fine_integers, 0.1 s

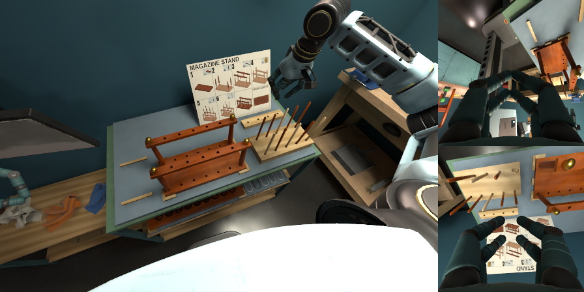R 490 -340 1124, 21 1 -98, 4 100 2, 18, tips 19 -17 131, 19 17 131, -19 16 131, -19 -17 131. L 346 382 1104, -30 -53 -79, 87 -50 0, 0, tips 19 8 130, 19 -5 131, -19 -7 130, -19 6 131. Base. Head -16 57. Camera 121 -19 1472, 53 -15 -84, -28 -96 0
49030,-34002,112377,639,29342,215,1767,1861,-1718,13126,1857,1669,13078,-1857,1642,13087,-1857,-1661,13117,34643,38225,110363,23375,13528,-7953,0,1880,838,13018,1857,-468,13058,-1857,-746,13021,-1857,565,13068,0,0,0,-2835,9892

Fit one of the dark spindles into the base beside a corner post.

50495,-33114,108345,2650,28659,166,1791,1861,-1681,13148,1857,1705,13088,-1857,1679,13098,-1857,-1697,13127,34653,38206,110364,23377,13527,-7951,0,1881,702,12983,1857,-134,12928,-1857,-435,12860,-1857,284,12903,-3,7,4,-2835,9892
